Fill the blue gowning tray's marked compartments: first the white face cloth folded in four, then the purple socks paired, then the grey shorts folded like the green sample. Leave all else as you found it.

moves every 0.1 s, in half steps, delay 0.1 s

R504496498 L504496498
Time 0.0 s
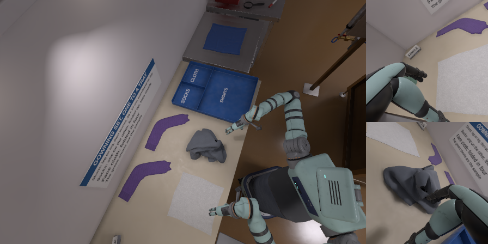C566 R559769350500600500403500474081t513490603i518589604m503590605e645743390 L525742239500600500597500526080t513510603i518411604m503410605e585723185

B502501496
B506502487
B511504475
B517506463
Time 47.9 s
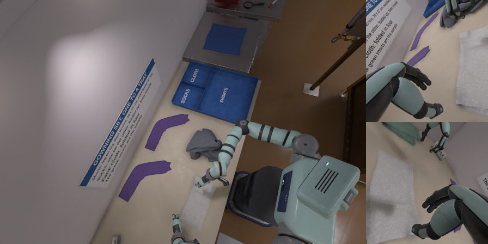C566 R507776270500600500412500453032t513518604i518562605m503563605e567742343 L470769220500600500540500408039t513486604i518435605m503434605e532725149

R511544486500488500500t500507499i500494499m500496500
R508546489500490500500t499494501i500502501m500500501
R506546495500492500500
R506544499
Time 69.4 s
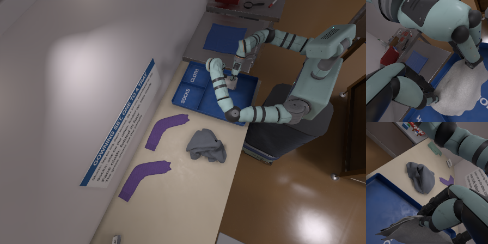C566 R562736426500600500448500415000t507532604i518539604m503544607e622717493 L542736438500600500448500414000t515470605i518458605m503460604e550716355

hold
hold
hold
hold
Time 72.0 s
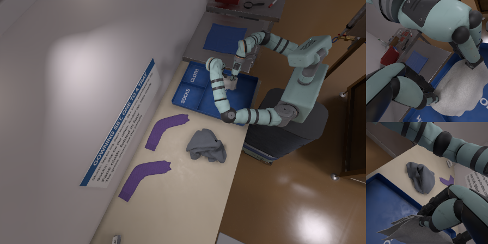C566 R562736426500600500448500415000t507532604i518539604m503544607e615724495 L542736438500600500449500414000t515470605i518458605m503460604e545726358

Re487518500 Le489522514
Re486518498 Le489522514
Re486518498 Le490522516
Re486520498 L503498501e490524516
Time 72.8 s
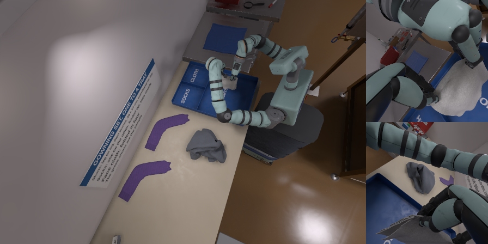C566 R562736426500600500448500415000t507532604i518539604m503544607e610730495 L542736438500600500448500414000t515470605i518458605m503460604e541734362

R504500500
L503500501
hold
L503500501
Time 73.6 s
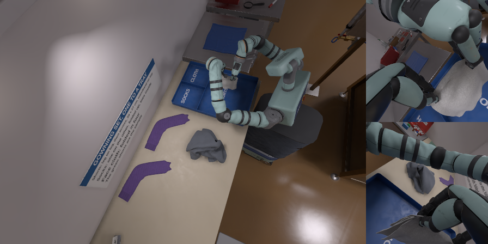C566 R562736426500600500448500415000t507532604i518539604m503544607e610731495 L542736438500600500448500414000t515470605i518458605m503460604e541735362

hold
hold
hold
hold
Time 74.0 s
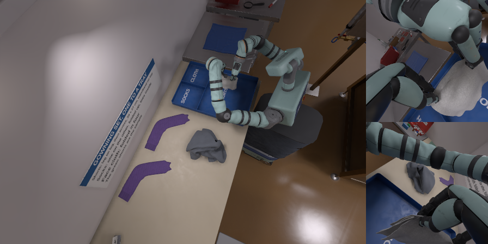C566 R562736426500600500448500415000t507532604i518539604m503544607e610731495 L542736438500600500448500414000t515470605i518458605m503460604e541735362

hold
hold
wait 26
R501498502 L500498500
R494500505501500502500 L492500502501498502500
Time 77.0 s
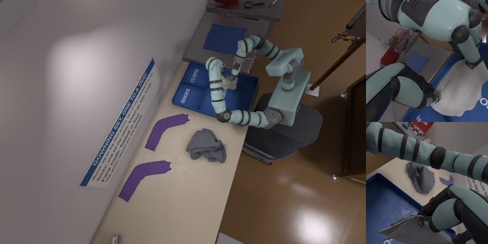C566 R561736426500600500448500415000t507532604i518539604m503544607e610732495 L541736438500600500448500414000t515470605i518458605m503460604e541735362

R486502507502500504500 L483502506502498504500
R477504511503500505500 L473504509503496505500
R468506516504500509500 L465506510503494507500
R461508517506502508500 L459506511503494507500
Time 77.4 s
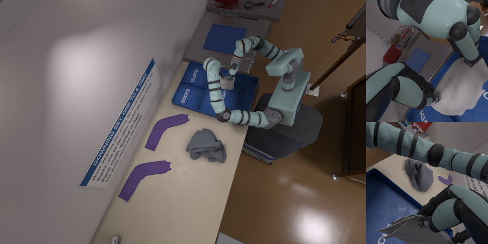C566 R556738428496600502448500415000t507532604i518539604m503544607e608733493 L535738440496600502451500413000t515470605i518458605m503460604e540736364

R458510518507502510500 L454508511504494509500
R456510519505500511500 L452510512503492510500
R456510519505500511500 L453510514503492510500
R456510519505500511500 L454510516504494509500
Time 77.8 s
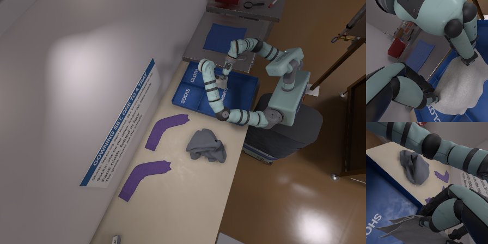C566 R545741433490599506448500415000t507532604i518539604m503544607e606735491 L524741443490599504456499410000t515470605i518458605m503460604e540738367

R456512519505502511500 L454510516505494511500
R458512518507502510500 L454512516505492511500
R458512518508500512500 L453512514504492509500
R456512519506500513500 L454512516504492509500
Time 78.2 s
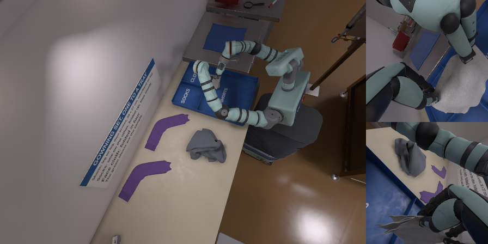C566 R534744437483598511447501415000t507532604i517539604m503544607e604737487 L512744446484599507460500408000t515470605i518458605m503460604e540740371

R454512520505502511500 L455512517503492512500
R452512521505500511500i497476484 L451512519503492512500
R448512521506500513500 L445512520504492513500
R443514521506500513500 L443514521504492513500
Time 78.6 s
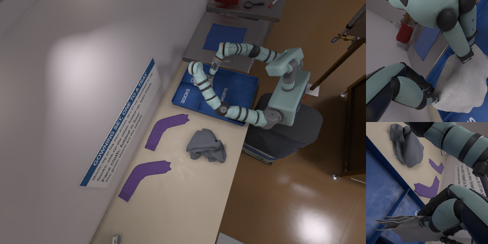C566 R522748442476596515447500415000t507532604i518539604m503544607e602739481 L500747450476597508466500406000t515470605i518459605m503460604e540741378

R444514518506500513500 L445514520504490513500
R452512516508502512500 L450514520504490513500
R470508512506502508500 L460514517503492512500
R491502504503500505500 L478508510503494510500
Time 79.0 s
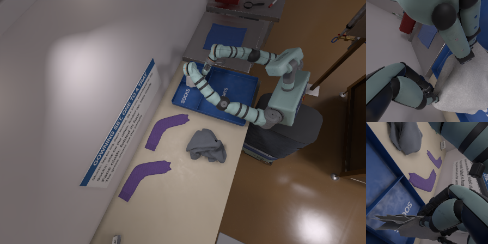C566 R511751446470594519447500415000t506532603i517538604m503544607e600737471 L488751455469595509472500404000t515470605i518459605m503460604e543740387

L497500504501498506500
hold
hold
hold
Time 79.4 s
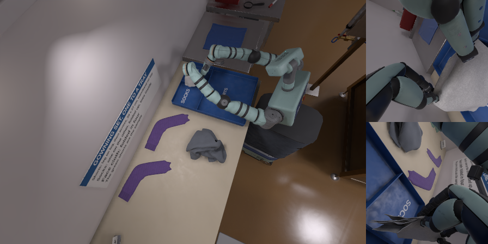C566 R510752446469593519447500415000t505533603i517538604m503545608e600737470 L487752455466594509473500404000t515470605i518458605m503459604e543740387

hold
hold
hold
hold
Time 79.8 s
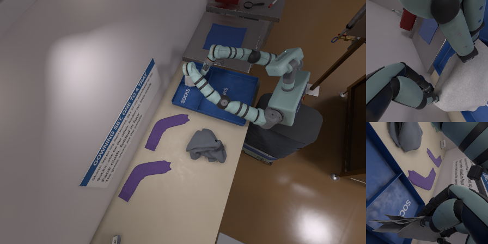C566 R510752446469593520447500415000t505533603i517538604m503545608e600737470 L487752455466594509473500404000t515470605i518458605m503459604e543740387

hold
R508494498
hold
hold
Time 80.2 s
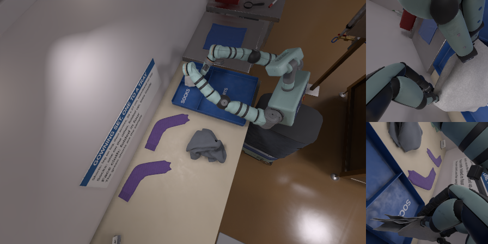C566 R510752446469593519447500415000t505533603i517538604m503545608e600737470 L487752455466594509473500404000t515470605i518458605m503459604e543740387

hold
hold
hold
hold
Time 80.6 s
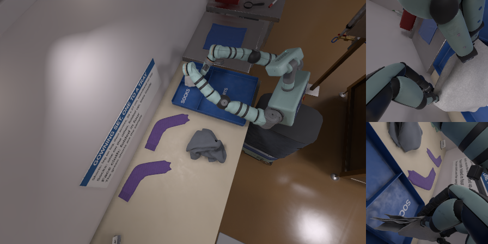C566 R510752446469593519447500415000t505533603i517538604m503545608e600737470 L487752455466594509473500404000t515470605i518458605m503459604e543740387

hold
hold
hold
hold
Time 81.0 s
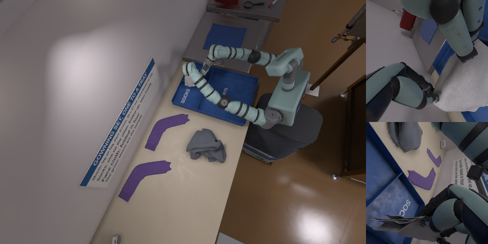C566 R510752446469593519447500415000t505533603i517538604m503545608e600737470 L487752455466594509473500404000t515470605i518458605m503459604e543740387

hold
hold
hold
hold
hold
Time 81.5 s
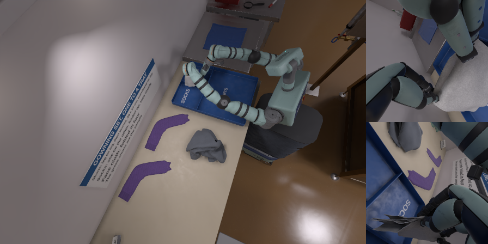C566 R510752446469593519447500415000t505533603i517538604m503545608e600737470 L487752455466594509473500404000t515470605i518458605m503459604e543740387

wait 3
R510500502501500502500 L507504501
R510508506 L509512505501498502500
R510516511500500504500 L509518509
R509518514 L511522513501498502500
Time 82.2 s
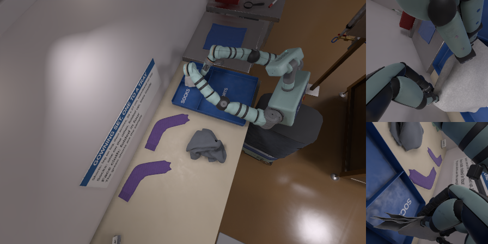C566 R510754447467592520447500415000t505533603i517538604m503545608e600741475 L487754456466593509474500404000t515470605i518458605m503459604e542743386

R508522521502500504500 L512524516501498502500
R508524521502500504500 L513526518502496504500
R508526521502500504500 L510528522503496505500
R507526523 L507526523502496504500
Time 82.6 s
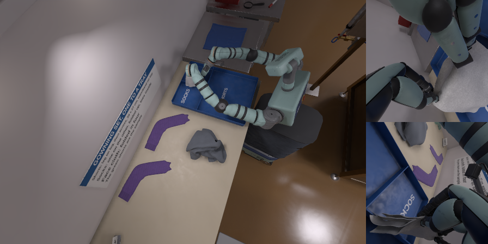C566 R510760452465591522447500415000t505533603i517538604m503545608e600747483 L488761461463592509476500403000t515470605i518458605m503459604e540748384

R508526525501500502500 L507526523502494504500
R510524526502500504500 L508524525501494506500
R512522525 L510522526
R511520528 L510522526501498502500
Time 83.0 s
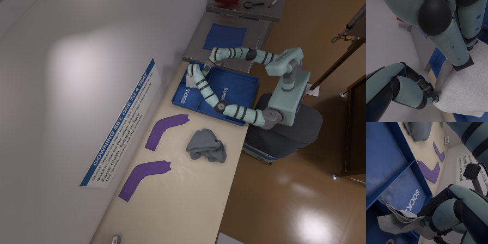C566 R511766457463590523447500415000t505533603i517538604m503545608e602753490 L489767466460591508480500402000t515470605i518458605m503459604e540751386

R511518528 L510520526501498502500
R512518525 L511520528502498504500
R514518529 L511518528
R512516530 L513518527501498502500
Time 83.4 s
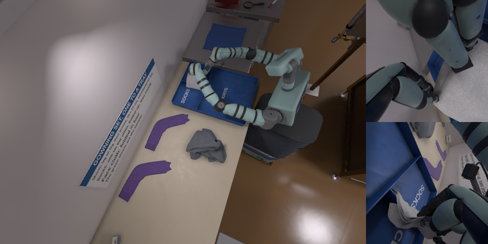C566 R513771464463590523447500415000t505533603i517538604m503545608e604757496 L491772473458590508481500402000t515470605i518458605m503459604e541754389

R513514527 L513516527499498503500
R514512524 L512512525
R511506519 L511508519501498502500
R510504515 L509506514
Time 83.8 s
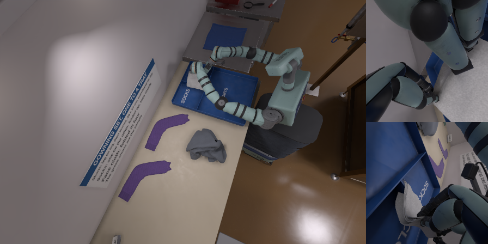C566 R515775470463590522447500415000t505533603i517538604m503545608e606760500 L493775478457590507483500401000t515470605i518458605m503459604e542755393

L507502505501500502500
R505498502 L504498500
hold
R504496498
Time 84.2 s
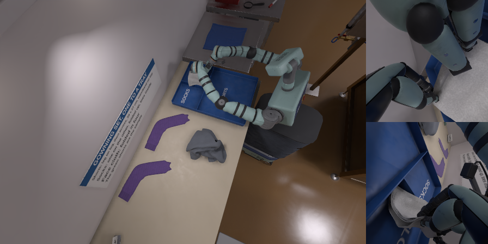C566 R515775471464590522447500415000t505533603i517538604m503545608e607761501 L493776479457590507483500401000t515470605i518458605m503459604e543755394

hold
hold
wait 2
R504500505 L504500503
R505504511 L506506508501498502500
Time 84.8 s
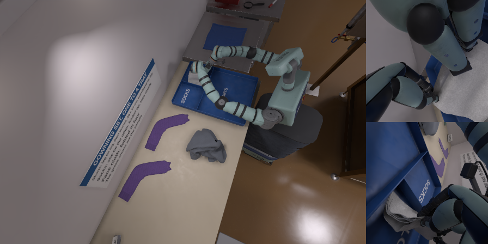C566 R515776471464590522447500415000t505533603i517538604m503545608e607761501 L493776480457590507483500401000t515470605i518458605m503459604e543755394

R506510517499500498500 L507510514
R508514521 L508512521502498504500
R509516522 L510516524
R510516524 L511518523500498504500
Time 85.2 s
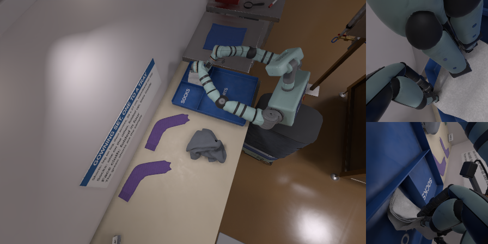C566 R516779475464591522447500415000t505533603i517538604m503545608e608764504 L494779484455589507484500401000t515470605i518458605m503459604e544757397

R508518525499500498500 L511518523500498504500
R510518524 L511518523502498504500
R510518524 L511518523502498504500
R510518524499500498500 L511520523500496504500
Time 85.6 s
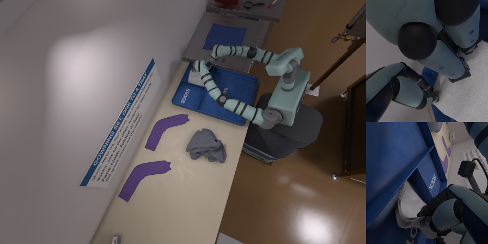C566 R518784481465591522447500415000t505533603i517538604m503545608e611767507 L496784490453588507486500401000t515470605i518458605m503459604e547758402

R512520525e507510514 L513520523500496504500
R512520525499500498500 L513518523502496504500
R511518523499500498500 L511518523
R511516523499502498500 L512518521502498504500
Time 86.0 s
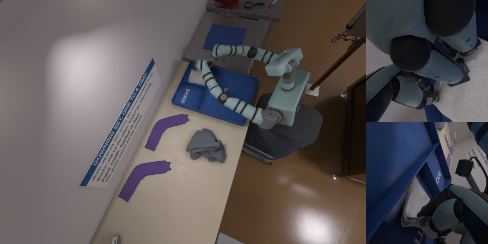C566 R519789486466592521447500415000t505533603i517538604m503545608e613769510 L497789495451587506489500401000t515470605i518458605m503459604e550760407

R512518521499500498500 L513518518500496504500
R511516517499500498500 L511516514
R509510514499500498500 L510512511501498502500
R507508510 L508510507501498502500
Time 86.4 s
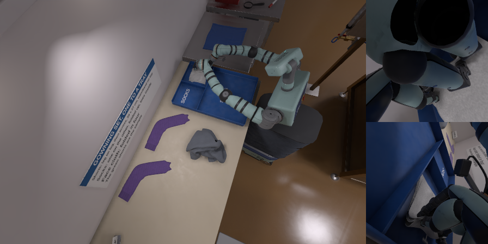C566 R521793491468593520447500415000t505533603i517538604m503545608e615772512 L499793500449586505491500400000t515470605i518458605m503459604e553762412

R504502505
hold
L503500496i496528482
hold
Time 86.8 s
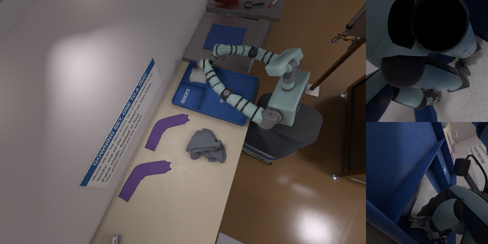C566 R522794492468593520447500415000t505533603i517538604m503545608e615772512 L500794501449586504491500400000t515470605i518459605m503460604e554762413

hold
hold
R504496500t513539476 L505498496t504458474
R505496502t512532483i498484490m501484490 L505498497t502465481i497521488m501508495
R506496504t509511496i500501498m500497495 L508498498t499485494i499502497m501497499
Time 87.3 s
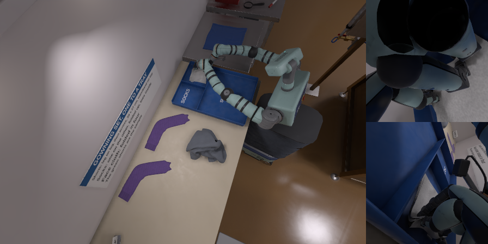C566 R522794493468593520447500415000t505533603i517538604m503545608e616772513 L500795502449586504491500400000t515470605i518459605m504459604e555762413

R506496504t508491501i500517502m500511498 L508498498t497506499i500485501m500485501
Rt508486501i500520501m500513497 Lt497510500i500481501m499484501
Rt508484501i499518500m500512498 Lt497513500i500484499m499486500
Rt503491501i500508500m500505500 L506496495t499508500i500494499m499491500
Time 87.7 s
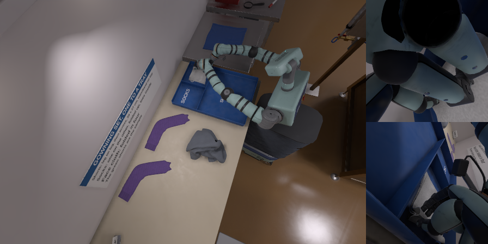C566 R522794493468593520447500415023t513522604i518557605m503557604e616772513 L500795502449586505491500400021t513477604i518442606m504444605e555762414

R502498499t500498500i500501500 Lt500502500i500500499m499494500
Rm500499501 L507496497500498500500m500500501
Rt499502500
Rm500499500 L505496496500500500500m501502500
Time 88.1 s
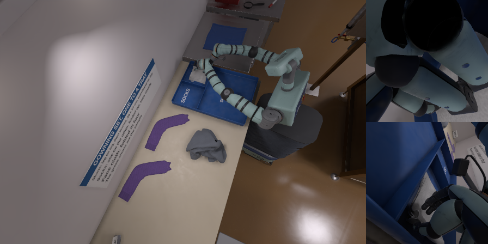C566 R522794493468593520447500415026t513520604i517558605m503558605e616772513 L500795502449586504492500400025t513479604i518442605m503440606e555762414

Li500500501
Lm500502500
hold
hold
hold
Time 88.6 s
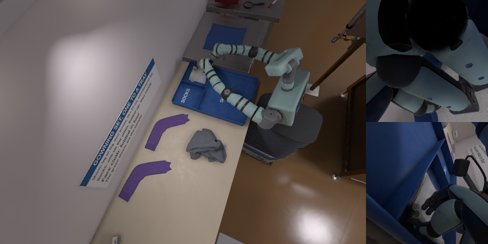C566 R522794494468593520447500415025t513521604i517558605m503558605e616773513 L500795503449586504492500400024t513479604i518442606m503443605e555761414

hold
R502496495
hold
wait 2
R503484501 L508484494m500499500
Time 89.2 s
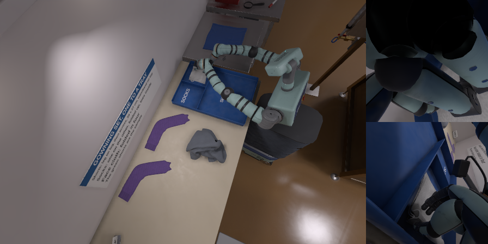C566 R522794493468593520447500415025t513521604i517558605m503558605e616772513 L500795503449586504492500400024t513479604i518442606m503443605e555761414

R504470503t500499500i500501500m500501500 L511468495t500501500i500499500
R504456500 L513456494
R508448498499502498500t500498500m500502500 L515448490t500502500i500498500m500498500
R515440495498504496500i500501500 L518442478500502496500e488472484
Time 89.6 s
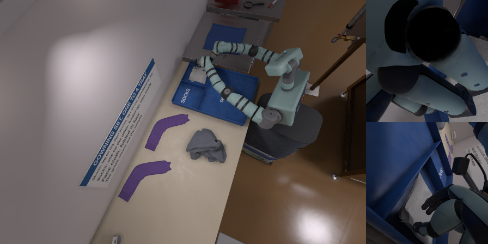C566 R523786494469593520447500415027t513520604i517559605m503559605e615768513 L502786502449586504492500400026t513480604i518441606m503441606e554758413

R523438489498504496500t500498500i500502500m500502500 L517438467499502494500t500502500i500498500m500498500e479470470
R528442484498504496500m500501500 L517440458499500494500
R531448485498504496500m500501500 L519448453499498494500m500499500
R530456488496506495500t500499500 L519454453500496491500t500501500
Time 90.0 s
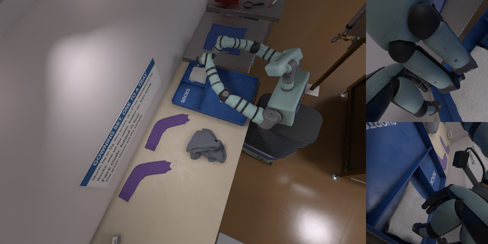C566 R528774491472594520444500417030t513518604i518561605m503561605e617761515 L505774494452588504492500400030t513482604i518439606m503439606e548752403

R528466489493510495500t500499500i500501500m500501500 L518460454499494489500t500501500i500499499m500499499
R526472490493512495500t500499500 L519462453499494489500
R525472492495512494500t500498500i500501500m500501500 L520464450501494488500t500502500i500498500m500498500
R526472490495512494500m500501500 L518466447501494488500
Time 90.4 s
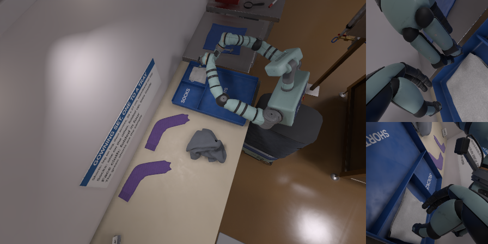C566 R534768489477596517437499422032t513517604i518562605m503562605e620757518 L509766484459591502496501400032t513483604i518438605m503438605e543749393

R526474490495512494500i500501500m500502500 L518466445499492489500
R525476492495512494500m500501500 L519468444499492489500
R526476494493514495500t500499500i500502500m500501500 L519470442499494489500t500501500i500499500m500499500
R526478494493512495500 L519472439499494489500
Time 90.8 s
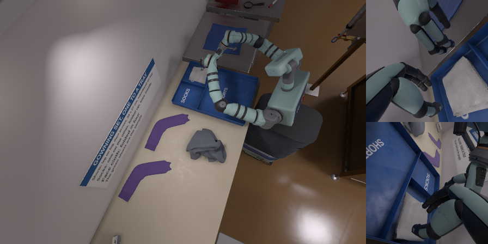C566 R539763488483597515429499429035t512516604i518563605m503563605e623753520 L513760472465594501502501400034t513484604i518437605m503437605e540746382

R526480494495512494500t500498500m500501500 L520474437498492487500t500501500i500499500m500499500
R526482494495512494500 L520476435500492487500t500501500m500499500
R526484494493512495500i500501500m500501500 L519478433501494488500t500502500i500499500m500499500
R525486497493512495500m500501500 L519480429499494489500
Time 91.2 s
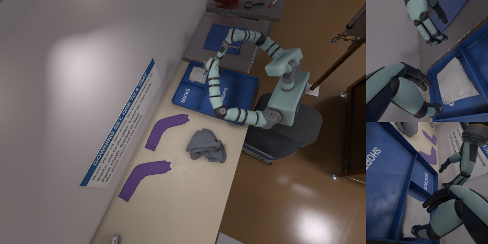C566 R545759486488599512423499436037t512514604i518564605m503564605e626750522 L517755458473596500507502400036t512485604i518436605m503436605e538744369

R525488497495512494500t500499500m500501500 L521484428499492489500i500499500m500499500
R525492497495512494500 L518488431499492489500i500499500
R521494498495510494500i500501500m500501500 L517492438499494489500i500499500m500499500
R517494498496508495500 L515494448498496492500
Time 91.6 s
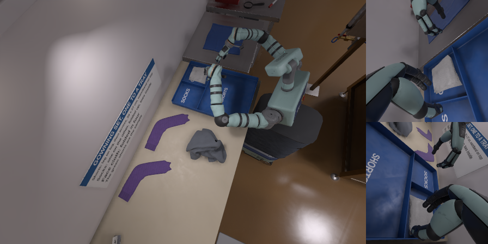C566 R550758486494599508418500443039t512514604i518565605m503565606e629748524 L521753443480598499513501401039t512486604i518435605m503435605e539742355

R513496500496506497500 L512496461499498494500
L507496479
hold
L502498499499498498500
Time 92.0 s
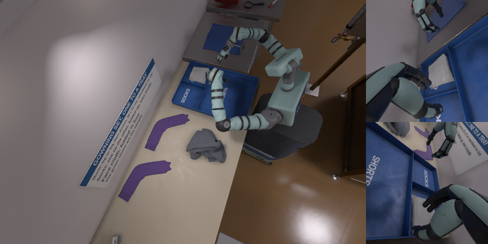C566 R551758486495600507416500446039t512514604i518565605m503565606e630748525 L522753438482598498513501401039t512486604i518435605m503435605e540742350

hold
L502496499
hold
B499504499
B497512498
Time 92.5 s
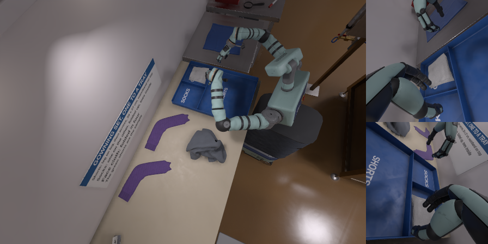C566 R551758486495600507416500446039t512514604i518565605m503565606e630748524 L522753438483599498514500401039t512486604i518435605m503435605e540742350

B495520497
R499494489502500499500 B494527496
B492535494
B490543493
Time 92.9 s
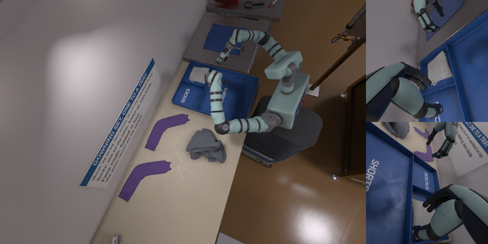C566 R549758478495600507416500446039t512514604i518565605m503565606e628747513 L520753430483598498513500401039t512486604i518435605m503435605e535742340

B489548493
B488554492
B487558491
B486562490
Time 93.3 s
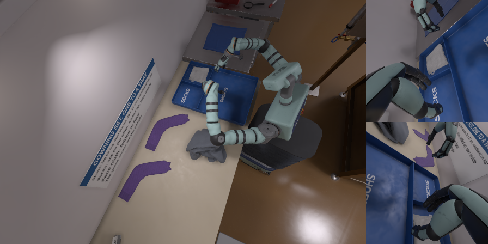C566 R544758459496600507414500449039t512514604i518565605m503565606e623747491 L513753412483598498511500401039t512486604i518435605m503435605e526742321

B485565490
B485567489
B485567489
B485567490
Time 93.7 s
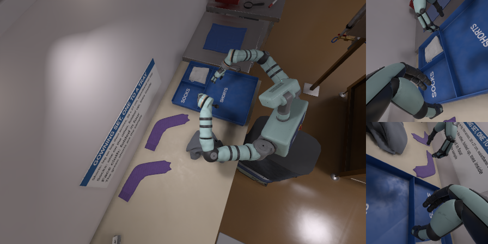C566 R537758434496600508413500451039t512514604i518565605m503565606e617747464 L504753389483599499507500400039t512486604i518435605m503435605e514742297

B485565490
B486563490
B487560491
B488555491
